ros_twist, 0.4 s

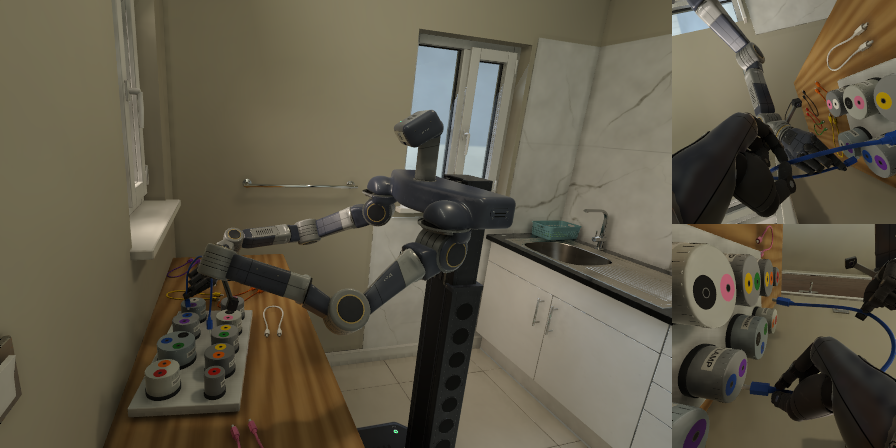R 720 -108 980, 79 22 -58, -18 98 12, 0, tips 15 37 125, 16 52 126, 6 45 63, -11 43 56, -22 42 51. L 650 -2 1090, 57 -67 -47, 76 65 -1, 0, tips 18 -39 107, 19 -53 108, 6 -45 62, -10 -43 56, -22 -42 51. Base. Camera 594 1002 1504, -27 -93 -26, -96 26 6

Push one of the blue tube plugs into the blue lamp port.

right_twist: {linear: {x: 0.002, y: 0.001, z: 0.001}, angular: {x: 0.00, y: 0.00, z: 0.00}}
right_gripper: {position: 0.000}
right_thumb: {thumb_x: -0.002, thumb_y: -0.009, thumb_z: 0.003}
right_index: {index_x: -0.001, index_y: 0.008, index_z: 0.005}
right_middle: {middle_x: 0.000, middle_y: 0.000, middle_z: 0.000}
right_ring: {ring_x: 0.000, ring_y: 0.000, ring_z: 0.000}
right_little: {little_x: 0.000, little_y: 0.000, little_z: 0.000}
left_twist: {linear: {x: 0.002, y: 0.001, z: 0.000}, angular: {x: 0.00, y: 0.00, z: 0.00}}
left_gripper: {position: 0.000}
left_thumb: {thumb_x: 0.000, thumb_y: 0.000, thumb_z: 0.000}
left_index: {index_x: 0.000, index_y: 0.000, index_z: 0.000}
left_middle: {middle_x: 0.000, middle_y: 0.000, middle_z: 0.000}
left_ring: {ring_x: 0.000, ring_y: 0.000, ring_z: 0.000}
left_little: {little_x: 0.000, little_y: 0.000, little_z: 0.000}
cmd_vel: {linear: {x: 0.000, y: 0.000}, angular: {z: 0.000}}
